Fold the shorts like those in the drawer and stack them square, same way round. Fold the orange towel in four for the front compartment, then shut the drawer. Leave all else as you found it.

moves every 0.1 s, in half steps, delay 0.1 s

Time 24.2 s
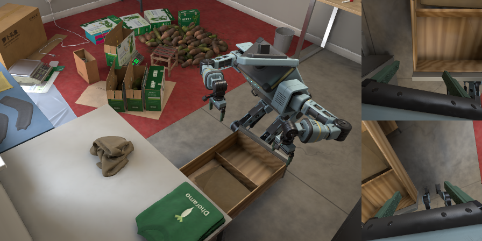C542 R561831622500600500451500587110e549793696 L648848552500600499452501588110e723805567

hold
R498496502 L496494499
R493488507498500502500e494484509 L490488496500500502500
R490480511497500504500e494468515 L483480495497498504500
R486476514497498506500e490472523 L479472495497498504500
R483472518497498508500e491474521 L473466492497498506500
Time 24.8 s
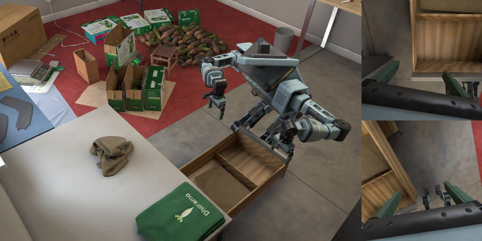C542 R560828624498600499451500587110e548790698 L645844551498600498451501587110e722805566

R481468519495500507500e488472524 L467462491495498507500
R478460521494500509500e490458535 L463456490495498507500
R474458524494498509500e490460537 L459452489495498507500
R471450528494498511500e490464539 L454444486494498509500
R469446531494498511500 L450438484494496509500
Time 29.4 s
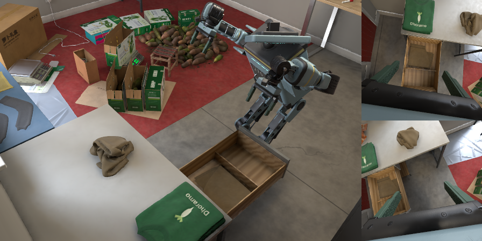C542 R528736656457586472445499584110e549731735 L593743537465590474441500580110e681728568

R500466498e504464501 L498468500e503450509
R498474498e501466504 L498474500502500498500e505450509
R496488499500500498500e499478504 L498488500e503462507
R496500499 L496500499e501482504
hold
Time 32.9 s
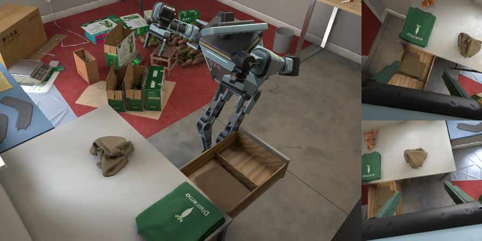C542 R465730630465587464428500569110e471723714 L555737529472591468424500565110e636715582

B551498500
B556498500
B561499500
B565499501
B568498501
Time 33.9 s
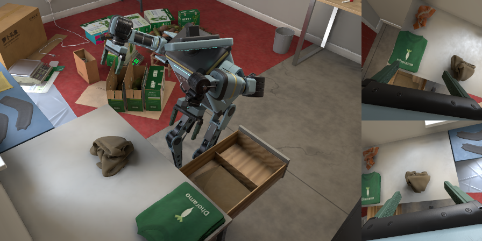C542 R414730586466587464427500569110e420723672 L504737485472591468424500565110e586715540

L500500500 B571499500
B569498500
B566498500
B562499501
B557499500
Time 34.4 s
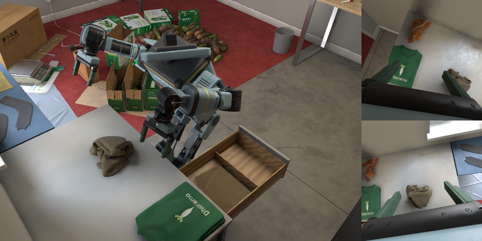C542 R385730561466587464427500569110e392723647 L476737461472591468424500565110e557715516

B553499500
B548499500
B541499501
B535499500
B528499500
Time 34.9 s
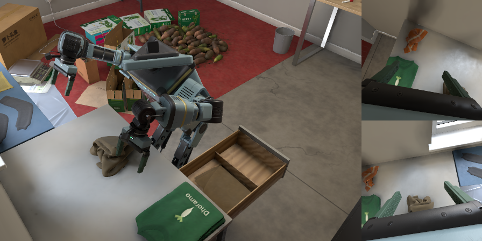C542 R366730544466587464427500569110e371723629 L456738444473591468424500565110e537715498

B521499500
B514499500
hold
hold
hold
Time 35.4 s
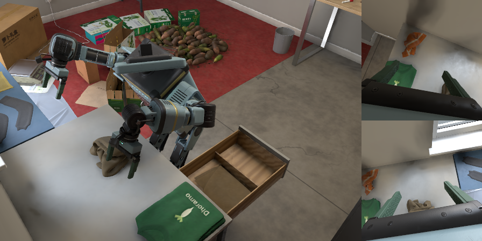C542 R359730539466587464427500569110e363723623 L450738439473591468424500565110e529715492

hold
hold
hold
hold
hold
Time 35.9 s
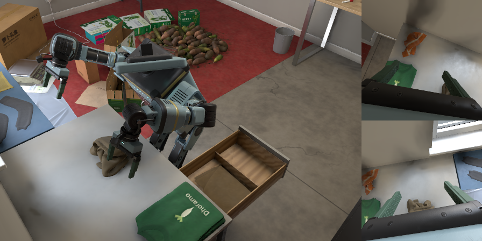C542 R360730539466587464427500569110e363723623 L450737439472591468424500565110e529715492

R503506505 L498506510
R505514509502498498500e496496514 L497512518500502498500
R506520513505498497500e495496517 L496516526503504496500
R509520518505498497500e493498519 L497518532503506496500
R511526518505498497500 L496522538503506496500
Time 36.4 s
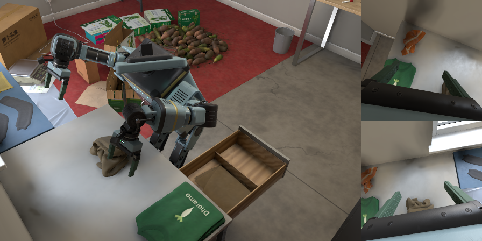C542 R361733542467588465427499568110e362722625 L450740443473591469425500566110e530716492

R513530520505496497500 L493526541503506496500
R514536525507496495500e488508522 L493532545505506495500
R516538527507496495500e491498529 L492534551505508493500
R517542531507496495500e487506528 L492536560505508493500
R519546533509494493500e484516524 L492538564505510493500
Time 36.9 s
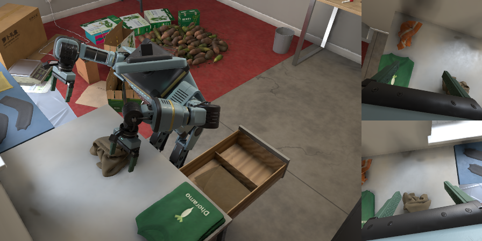C542 R365742548471590469424499565110e359724631 L448748455476593474430502571110e533717492

R521552536509494491500 L489544569505510493500
R522552538509496491500 L488548573505510493500
R522554540511496494500 L490548575508512491500
R522554540511494494500 L490548577508512491500
R522556538511494492500 L490548577508512491500
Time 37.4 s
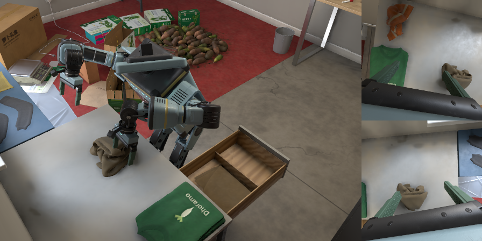C542 R371755558478595476421498562110e355729637 L445760475481596481437503578110e533717492

R522556538509494491500 L490548575506512491500
R522556540509494493500 L488548575505510493500
R524554540511494494500e490520525 L488548577507510493500e472496496
R524554540511494492500 L490548577508512491500e466496497
R522554538509494491500 L490548575506512491500e462492500
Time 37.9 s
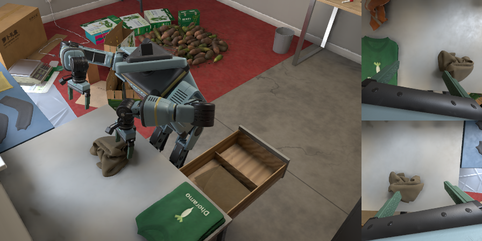C542 R377770569486598483418498557110e351736643 L442773496486598488445502584110e528715492

R522556540509494491500 L488548575506512491500
R522554540511494494500 L488546575507510493500
R520550538511496494500 L491544569507510493500
R521546534509496493500 L492542564505510493500e450504494
R519544531507496493500 L493538558505510493500e450522484
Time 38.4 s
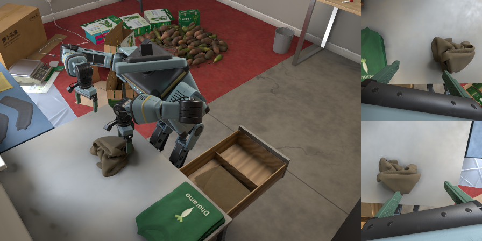C542 R383784579493599492415499553110e349743648 L439786515493600494454502589110e516712492

R516540529507496495500 L491534553505508495500e453532480
R514536525507496495500 L494530548505506495500e456526487
R513530522507496497500 L493526541503506496500e459522491
R511526520505496497500 L494524538503506496500e463524490
R509524518505498497500 L497522534503504496500e465530488
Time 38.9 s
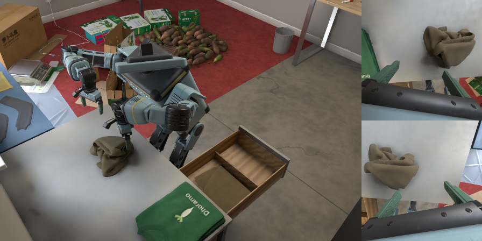C542 R387794586498600498413499549110e348748652 L438795529498600498461501592110e503718489

R508518513503498496500 L496516526503504496500e473522492
R507516509503498496500 L497514520502504498500e479520495
R503508507 L498508512
R502502502
hold
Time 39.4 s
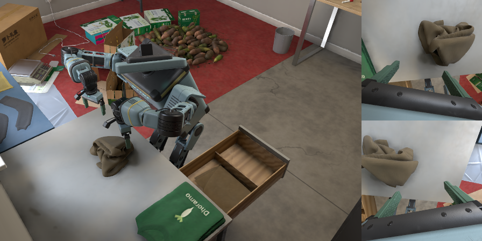C542 R389798589500600500412501548110e347751653 L437798535500600500463500593110e496724487

hold
R509506497500502500500
R519514493500504500500
R528520488500504500500
R537524486500506500500
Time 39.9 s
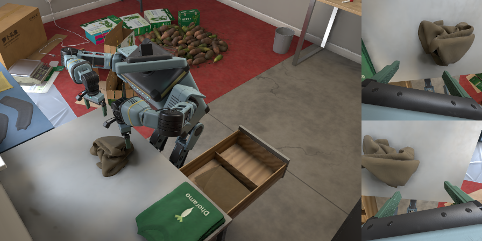C542 R392800588500600500413500549110e347751651 L437798534500600500463500593110e496723487

R545530483500508500500e506500450
R552534482500510500500
R560538477500510500500
R567544474500512500500
R569546473500512500500
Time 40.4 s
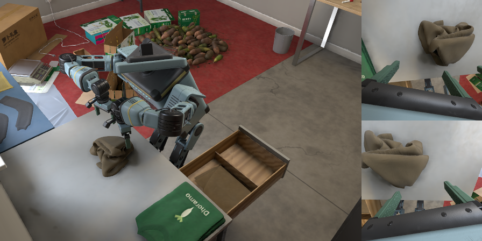C542 R406809583500600500417500556110e349753637 L437798534500600500463500593110e496723487

R567546474500512500500
R560550477500512500500
R552556482498510500500
R536566488498506500500
R522574491e514540474
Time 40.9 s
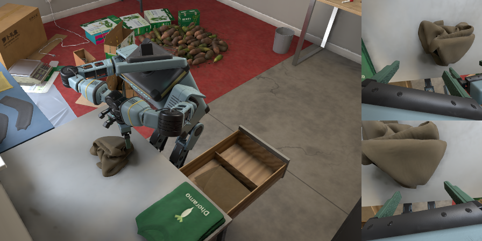C542 R422823577500600500424500565110e355761617 L437798534500600500463500593110e496723487

R509574495
R502568498500500500500
R500558500
R500550500
R498538500
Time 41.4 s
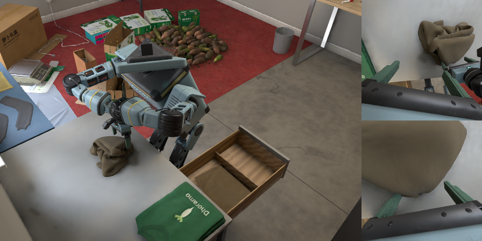C542 R424841576500600500424500565110e357772613 L437798534499600500463500593110e496723487

R500528500
R500516500
R500506500
hold
hold
hold
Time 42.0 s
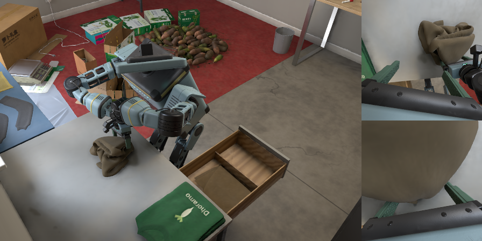C542 R424846576500600500424500565110e358776614 L437798534499600500463500593110e496723487

R500500500500500500490
R500500500500500500490
R500500500500500500490
R500500500500500500490
R500500500500500500490
R500500500500500500490
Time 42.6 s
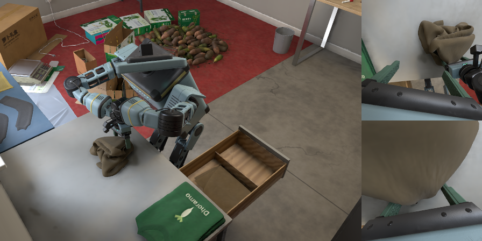C542 R424846576500600500424500565090e358776614 L437798534499600500463500593110e496723487

R500500500500500500490
R500500500500500500490
R500500500500500500490
R500500500500500500490
R500500500500500500490
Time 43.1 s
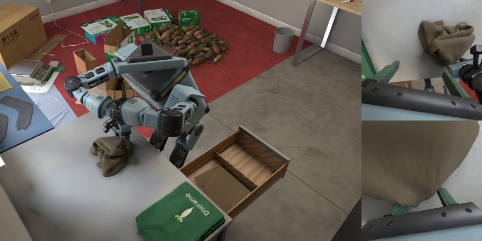C542 R424846576500600500424500565068e358776614 L437798534499600500463500593110e496723487

R500500500500500500490
R500500500500500500490
R500500500500500500490
R500500500500500500490
R500500500500500500490
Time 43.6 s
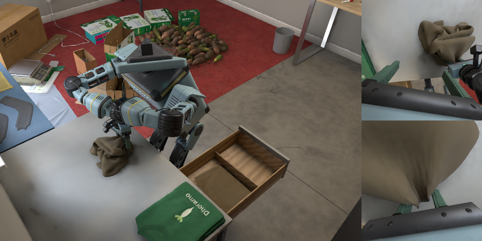C542 R424846576500600500424500565040e358776614 L437798534499600500463500593110e496723487

R500500500500500500490
R500500500500500500490
R500500500500500500490
R500500500500500500490
R500500500500500500491
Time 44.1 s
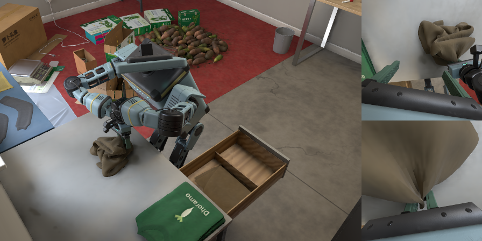C542 R424846576500600500424500565018e358776614 L437798534499600500463500593110e496723487

R500500500500500500494
R500500500500500500494
hold
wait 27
R498492498 L503498496
R495484495498498502500 L505498493500502502500
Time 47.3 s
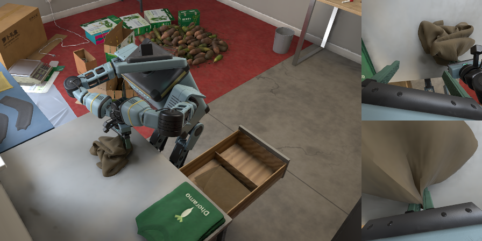C542 R424846576500600500424500565007e358776614 L437798534499600500463500593110e496723487

R493480493498496502500 L508498491499504504500
R493476493498494502500 L508498489499504504500
R491472492496494501500 L510496487499504504500
R491470492495494503500 L510496487499506504500
R491466491495494503500 L510496485499506506500
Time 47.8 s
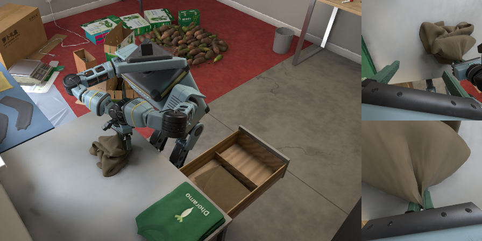C542 R422840574499600497422501562007e357772614 L439797532497600500466499594110e501724486

R489464490495494503500 L513496484499506506500
R487460490495494503500 L515494482499506506500
R488458488495492503500 L515494482499506506500
R488454486495490503500 L515494480499506508500
R488452486495490503500 L518494479499508508500
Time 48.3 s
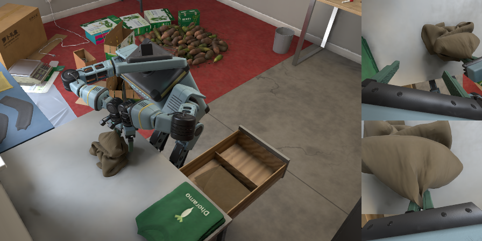C542 R419830572496600493418501557007e356765615 L442796527491600499472498596110e510726484

R486448486493490503500e496460510 L518494479499508508500
R484446485493490503500e494458515 L520494477499508508500
R482442485493490505500 L520492475498510510500e556528493
R482440483493490505500 L520492475498510510500
R485436481491488505500 L523494473498510510500
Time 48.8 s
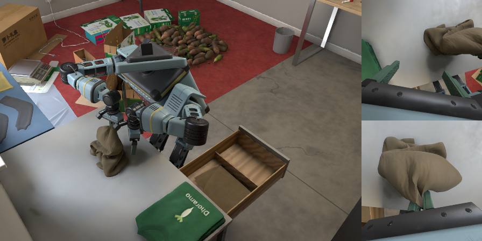C542 R415816568494599487413501549007e355755618 L447794521483599499480497598110e523731482

R483432481491486505500 L523490471496510512500
R483428481491486505500 L525490470496510512500
R485426479491486505500 L525490470498512512500
R487424478487486506500e499462518 L525492468498512512500
R487422478483484505500e500462524 L525490468498512512500
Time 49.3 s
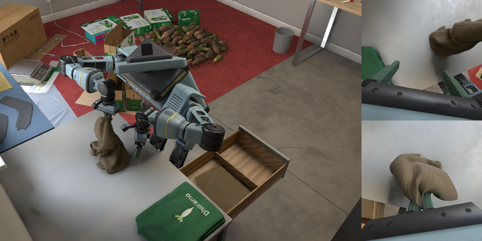C542 R410798562492597478408501538007e354745622 L453791513473596499490498599110e540739483

R490422476479484505500e498466528 L525488470498512512500
R494422477477484502500e498472528 L525490470498512512500
R498420475475484502500 L525490470498512512500
R498418475473482502500 L525488470498512512500
R500420476475482502500 L525490470500512512500
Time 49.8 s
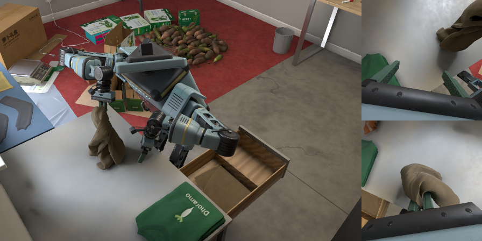C542 R408777556493591459403503524007e354737629 L460789505462592502501499600110e556751488

R500418476475484504500 L525488472502512512500
R502420476473484504500 L524488474502514512500
R500418476473482502500 L524488474502514512500
R500418478475482502500e499488518 L524488474504512511500
R502418478475484502500e502486514 L524488474504512511500
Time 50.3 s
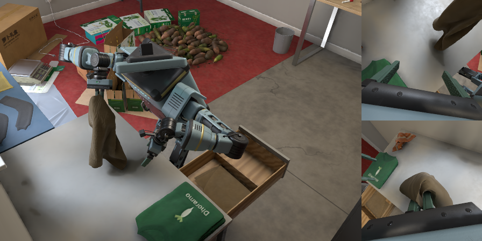C542 R408755549498579438400504508006e354734633 L467786497452587508514499599110e567762495

R506420477473484502500e503490509 L523488473504514511500
R508420473473482504500 L523488473504514511500
R511420471473482504500 L522488475504512513500
R515424470475484502500 L524490476504512513500
R521426469478486498500 L524488476504512511500
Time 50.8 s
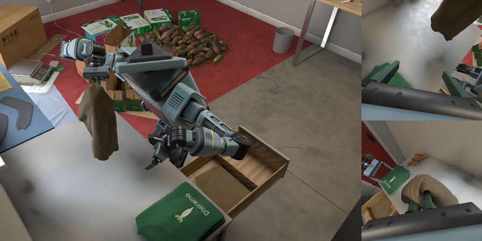C542 R409734543507563423400501491006e355731634 L473782490445581518526497597110e572769500

R525428468480488497500 L524488476504512511500
R528432464483490495500 L522488475504512511500
R530434464483490495500 L522488475504512511500e507502507
R534438465485490495500 L522488477502512511500
R536442465485490495500 L522490479502512511500
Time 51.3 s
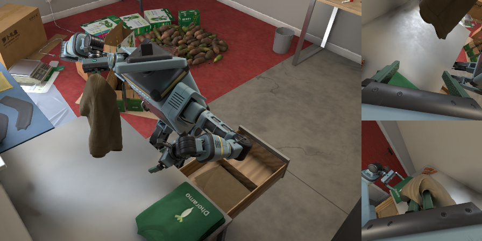C542 R415715533518549414402501481006e359728627 L480779483439574528537496593110e574772502

R534446465485490495500 L520490479502512511500
R532448467485492495500 L520490479503510509500
R531450469486492496500 L517490480503510509500
R531452473486492496500 L517490482503510509500
R528454474486492498500 L517492484503508509500
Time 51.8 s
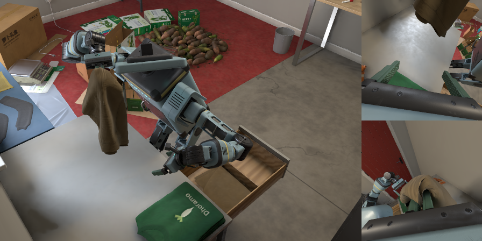C542 R424701524526537411404502472006e365724618 L485777477436568536547497588110e574773502

R524458474488492498500 L517492484503508509500
R524460476488494496500 L515492484503508507500
R524462477488494496500 L512492486503508507500
R522464479490494496500 L512494488501506506500
R519468481492494497500 L512494488501506504500
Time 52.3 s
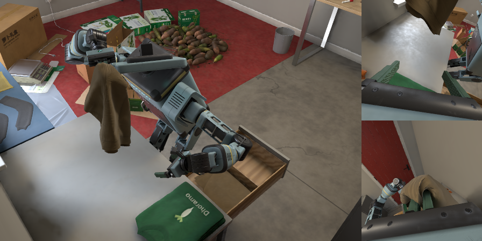C542 R431690517533527410406501466006e371721611 L489774473435562543554498584110e573772501

R519470483492496499500 L512494490501506504500
R517472484492496499500 L510496489501504504500
R514476486492496497500 L509496491501504504500
R512478488492496497500 L508496491501504504500
R512480490494496499500 L507496493501504504500
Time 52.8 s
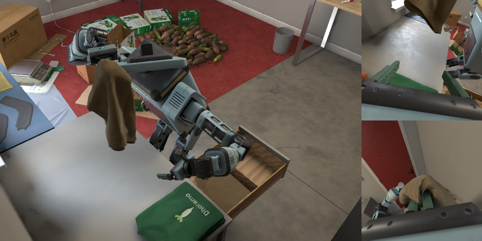C542 R436683512537521410407501462006e375720606 L492773470434559547558500582110e572771501

R509482491494498499500 L505496495502504502500
R507490495 L503498496
hold
hold
R500498502498498500500
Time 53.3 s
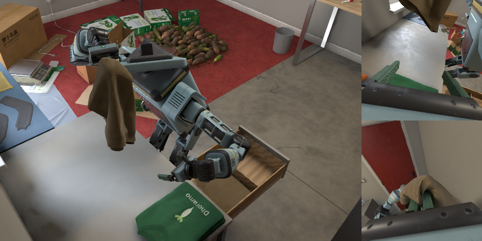C542 R438679510538518409408500461006e378719604 L493772469434557549560500580110e572770500

hold
hold
hold
hold
hold
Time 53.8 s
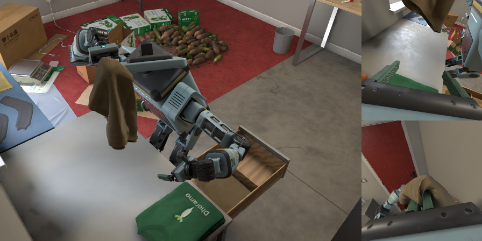C542 R438679511539517410408500460006e378719604 L493772469434557549560500580110e572770500

hold
hold
hold
hold
hold
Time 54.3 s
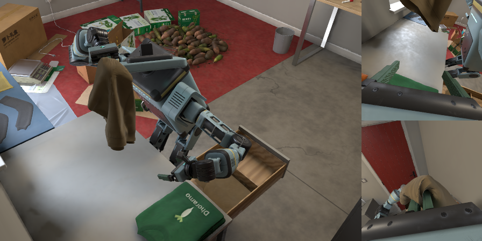C542 R438679511539517410408500460006e378719604 L493772469434557549560500580110e572771500

hold
hold
hold
hold
hold
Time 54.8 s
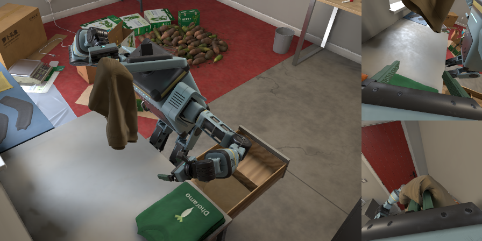C542 R438679511539517410408500460006e378719604 L493772469434557549560500580110e572771500

hold
hold
hold
hold
hold
